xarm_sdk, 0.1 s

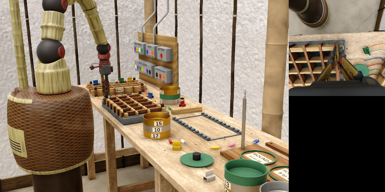R 504 208 95, 0 0 -100, 39 92 0, 0. Base. Camera -814 -1468 605, 68 69 -25, 71 -71 -3
arm.set_servo_cartesian([504.4, 208.2, 94.5, -179.9, 0.2, 157.2])
arm.set_gripper_position(0)
base.move(0.0, 0.0, 0.0)

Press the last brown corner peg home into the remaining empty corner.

arm.set_servo_cartesian([503.4, 207.7, 79.6, -180.0, 0.1, 157.3])
